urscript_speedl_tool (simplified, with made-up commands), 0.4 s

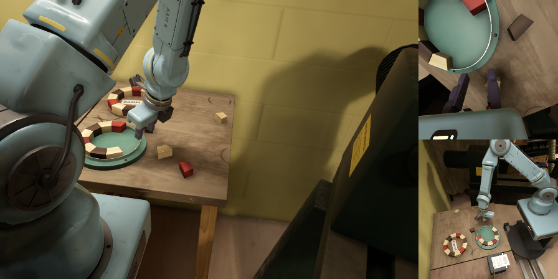R -122 443 660, -25 95 16, 53 -1 85, 35. Camera 513, 5 58 81, 100 -8 0

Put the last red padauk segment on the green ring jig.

speedl(in_tool([-0.142, -0.012, -0.046, -0.22, 0.36, 0.52]), a=5)
rq_move(130)
